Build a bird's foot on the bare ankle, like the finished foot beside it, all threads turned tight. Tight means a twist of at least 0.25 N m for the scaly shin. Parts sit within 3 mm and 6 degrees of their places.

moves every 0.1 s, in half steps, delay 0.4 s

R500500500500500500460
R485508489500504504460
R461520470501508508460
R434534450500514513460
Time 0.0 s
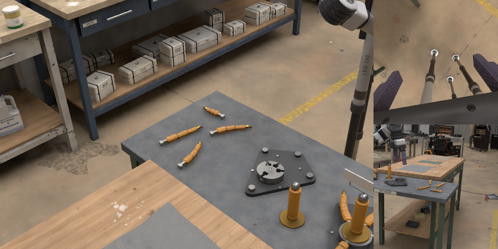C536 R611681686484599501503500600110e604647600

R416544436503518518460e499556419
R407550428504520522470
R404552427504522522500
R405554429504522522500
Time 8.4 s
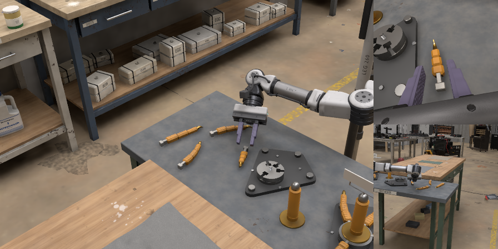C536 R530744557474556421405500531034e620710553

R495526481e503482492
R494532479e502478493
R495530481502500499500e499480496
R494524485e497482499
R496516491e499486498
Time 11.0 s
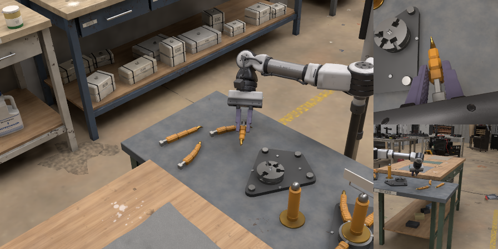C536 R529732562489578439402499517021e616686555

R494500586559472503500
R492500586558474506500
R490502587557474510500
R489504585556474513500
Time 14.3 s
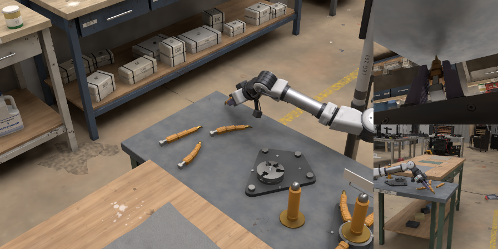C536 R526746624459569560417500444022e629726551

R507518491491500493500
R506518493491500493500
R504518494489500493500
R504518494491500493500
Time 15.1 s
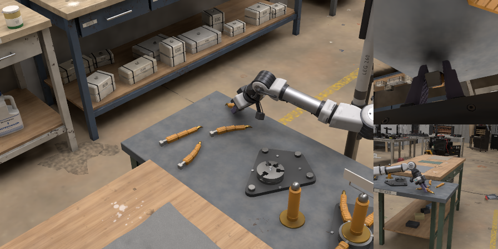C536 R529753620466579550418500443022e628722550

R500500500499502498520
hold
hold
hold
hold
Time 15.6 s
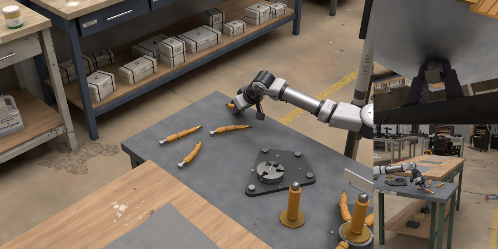C536 R529754620466580549418500443021e628722550

hold
hold
hold
R500468500
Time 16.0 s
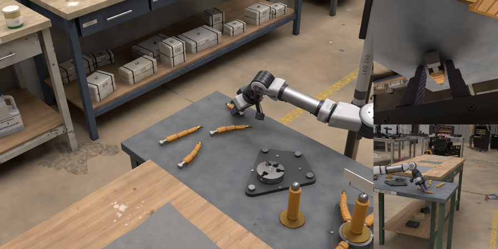C536 R529754620467581549417501444038e627721550

R500436500498502501500
R504418499492520497500
R508418499484538491500
R510432498477552490500
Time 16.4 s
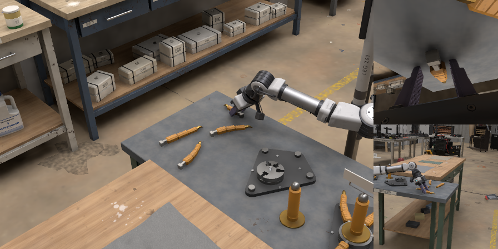C536 R529754620467581549417501444041e627721550

R511452496471562492500
R510468492467566493500
R509476490466566496500e454444547
R507484489467568502500e462452542
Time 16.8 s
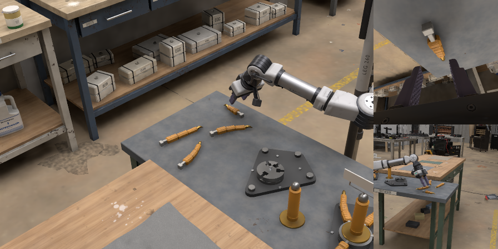C536 R530738619476585548410500456041e622710551

R506488487466570506500e474458533
R504490488466570511500e480462527
R500494489467572515500
R498498488469572520500
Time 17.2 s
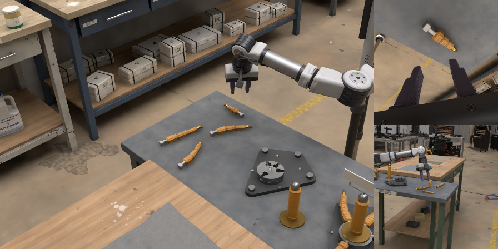C536 R532730618500595532400500502041e611695560

R496496489472572523500
R496498491476570526500
R493500494481570529500
R492502497484568532500
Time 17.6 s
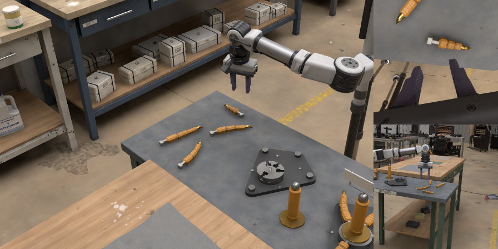C536 R533728615503600506415500552041e606687566

R492504497489566532500
R494506500493566533500
R494510502497564531500
R495514504501562532500
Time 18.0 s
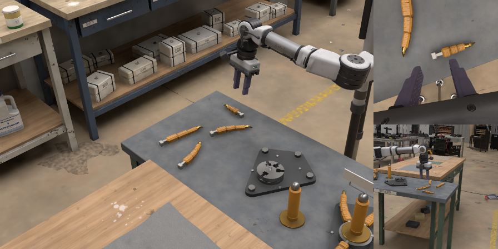C536 R531728613483598492453499588041e610683561

R495514504505560530500
R498518505507560529500
R500522506511560528500e553578469
R502530506514558525500
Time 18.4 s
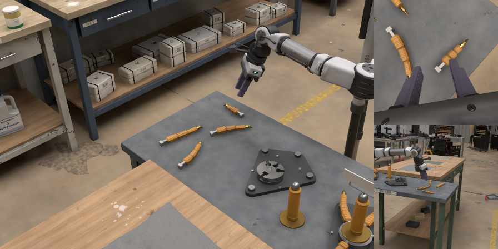C536 R530729613458591500501500600041e619687551

R502534506516556524500
R503538507517552522500
R505540507515546518500
R504540505511538513500
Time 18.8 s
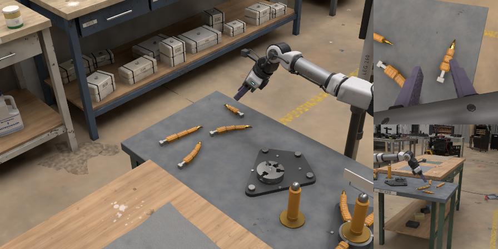C536 R530733615445579527544500590041e631700542

R503534503510528509500
R503520503506516504500
hold
hold
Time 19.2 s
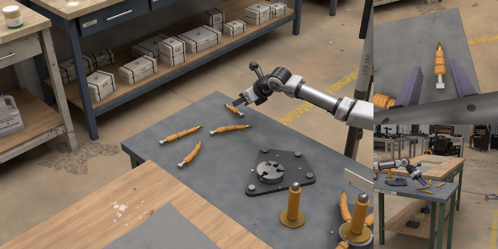C536 R530741616450566556574499567041e638717541

hold
R487520511500496500500
R475536520500492500500
R476536522
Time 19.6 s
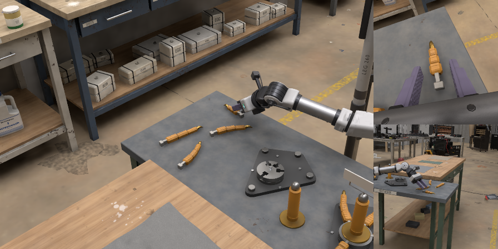C536 R531745616455561566583500556041e639724543

R485524516
R495512508
hold
hold
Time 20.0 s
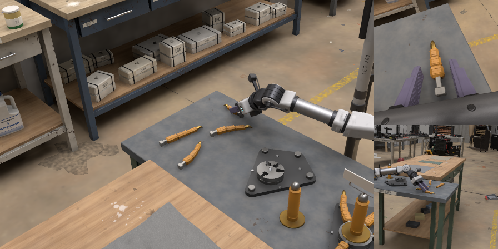C536 R528750619454561564581499559041e638725545

R500500500498500501460
R500500500498500501460
R500500500500500500460
R500500500500500500462
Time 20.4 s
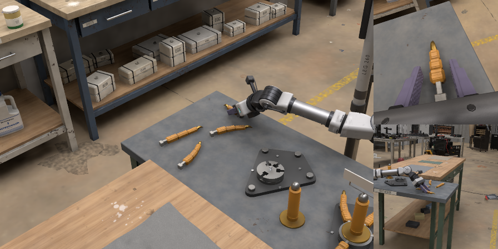C536 R527752621453561564581500559041e636726546

hold
hold
hold
hold
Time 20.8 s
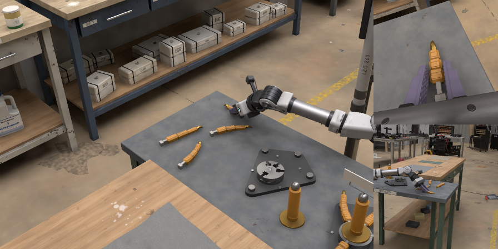C536 R527752621453561564581500559021e636726546

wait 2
R500470500
R500440494500496500500
R502424461500476500500
R506426421502456499500
R511442393502446499500e564466454
R511464382500442500500e565480463
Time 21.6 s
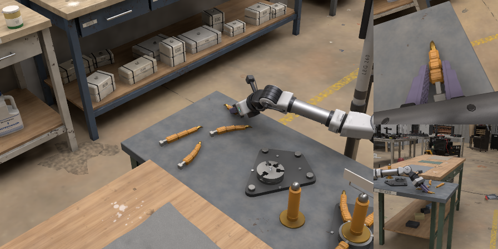C536 R527750621453561564581500559021e636725546

R513480375500440500500e564492472
R515488370500440500500
R517494370500442500500
R518498371500442500500
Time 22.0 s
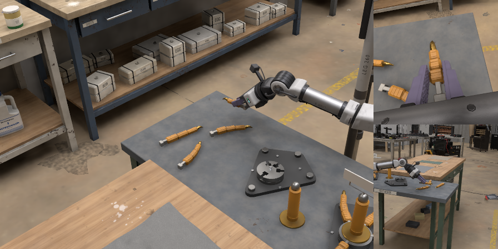C536 R528735606438561549562500579021e644716538

R520500371500442500500
R521502370500442500500
R521504368500444500500
R521508370500444500500
